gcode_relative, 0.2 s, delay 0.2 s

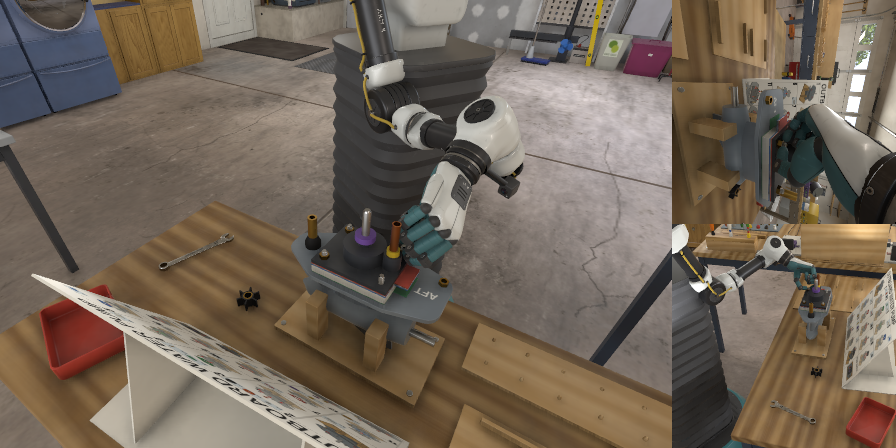R 467 -343 199, -31 -65 -70, 90 -43 0, 2, tips 18 34 106, 19 59 108, 6 43 74, -10 40 66, -22 39 59. Base. Camera 797 -609 562, -71 35 -61, 44 90 1

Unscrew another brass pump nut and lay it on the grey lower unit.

G91 G1 X1.1 Y-0.3 Z0.4 A0.1 B0.0 C18.4 S0.0
M100 (thumb) 0.4 2.6 -1.7
M100 (index) -0.4 -1.3 -1.1
M100 (middle) -0.2 0.1 -2.5
M100 (ring) 0.1 0.0 -2.5
M100 (little) -0.5 -0.2 -1.4
